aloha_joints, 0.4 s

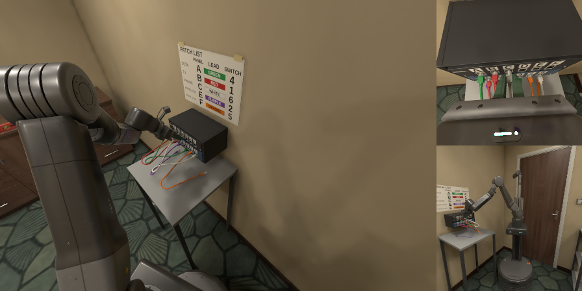R joints 54 44 85 -55 44 -83, 290 -592 201, -28 -58 -76, -92 39 4, 12. Torso joints 520. Base. Head -67 42. Camera -137 -80 718, 28 -69 -67, -92 -38 0
[0.936, 0.762, 1.485, -0.955, 0.775, -1.448, 0.11, 0.520, 0.000, 0.000, 0.000, -1.177, 0.732]

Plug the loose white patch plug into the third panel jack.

[0.958, 0.753, 1.477, -0.904, 0.736, -1.507, 0.03, 0.520, 0.000, 0.000, 0.000, -1.177, 0.732]
